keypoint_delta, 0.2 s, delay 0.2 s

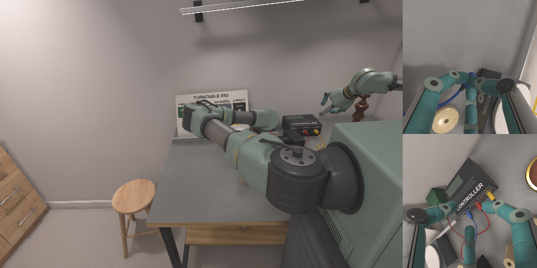R 550 440 860, -11 75 66, 12 67 -74, 44, tips 0 -30 147, 26 15 147, -26 15 147. L 114 557 746, -43 84 35, -67 -55 50, 3, tips 0 4 142, 11 -4 145, -11 -4 145. Base. Camera 629, -5 51 86, 99 10 0

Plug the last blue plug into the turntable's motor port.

R500500500499497503500503496t500500500i500500500m500500500 L506531473555467578541484559t500495497i470508478m530508479
